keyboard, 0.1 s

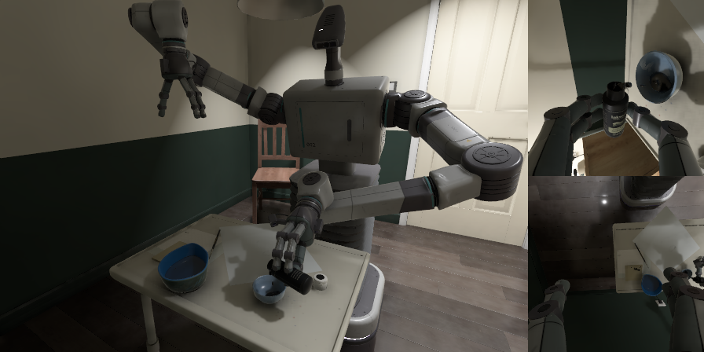R -235 27 761, 0 100 0, 87 0 -49, 126, tips 0 -75 146, 12 74 147, -12 74 147. L 40 305 430, -37 40 -84, 25 91 33, 27, tips 0 21 145, 12 -23 147, -12 -23 147. Camera 380, 0 27 96, 100 1 0

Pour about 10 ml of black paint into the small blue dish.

L> r1 k1 l1 x15
